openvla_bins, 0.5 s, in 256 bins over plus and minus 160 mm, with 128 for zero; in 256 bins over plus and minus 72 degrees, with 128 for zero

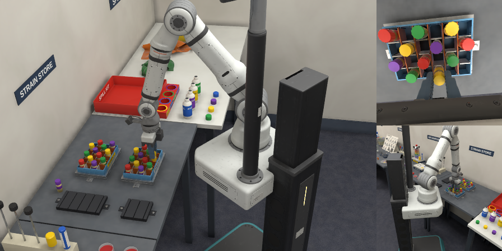R -140 111 1808, 3 82 57, 22 -56 79, 20. Base. Camera 1190, -4 -82 -57

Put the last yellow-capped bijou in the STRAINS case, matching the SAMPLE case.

128 136 133 128 128 128 29 128 128 128
